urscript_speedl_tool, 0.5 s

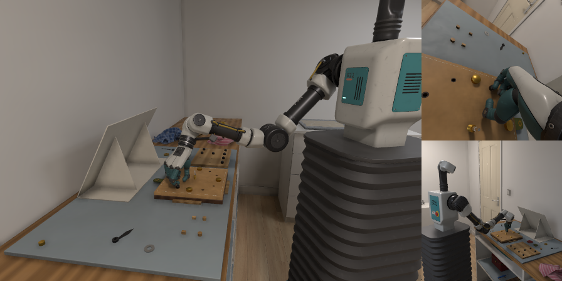R -111 390 762, -2 100 -1, -49 -2 -87, 13, tips 18 26 106, 18 65 104, 7 44 74, -10 40 66, -22 39 59. Base. Camera 434, 0 28 96, 100 0 0

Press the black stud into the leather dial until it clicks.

speedl(in_tool([0.001, -0.003, 0.014, 0.00, 0.00, 0.00]), a=5)
rq_move(214)
set_thumb([0.000, 0.000, 0.000])
set_index([-0.002, 0.004, 0.008])
set_middle([0.000, 0.000, 0.000])
set_ring([0.000, 0.000, 0.000])
set_little([0.000, 0.000, 0.000])
set_base([0.000, 0.000, 0.000])
